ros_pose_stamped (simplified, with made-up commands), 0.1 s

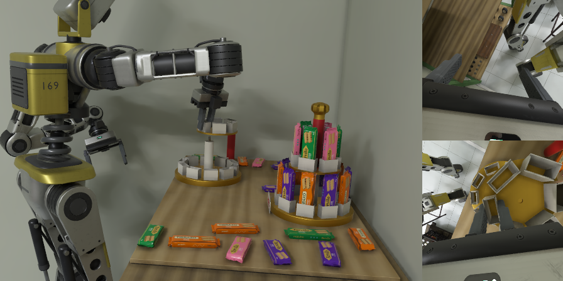R 399 -185 1039, 3 26 -97, 99 -10 0, 21. L 211 113 859, -5 -62 -78, -82 47 -32, 110. Base. Camera -538 -1291 1292, 64 74 -20, 76 -65 4
right_pose: {position: {x: 0.3992, y: -0.1849, z: 1.0390}, orientation: {x: -0.735, y: -0.665, z: -0.099, w: 0.087}}
right_gripper: {position: 0.0209}
left_pose: {position: {x: 0.2109, y: 0.1128, z: 0.8585}, orientation: {x: 0.432, y: -0.839, z: 0.282, w: 0.174}}
left_gripper: {position: 0.1100}
base: {forward: 0.0000, left: 0.0000, turn_left: 0.000}

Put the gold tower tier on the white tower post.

right_pose: {position: {x: 0.3763, y: -0.1850, z: 1.0350}, orientation: {x: -0.735, y: -0.665, z: -0.099, w: 0.087}}
right_gripper: {position: 0.0170}
left_pose: {position: {x: 0.2108, y: 0.1128, z: 0.8586}, orientation: {x: 0.432, y: -0.839, z: 0.282, w: 0.173}}
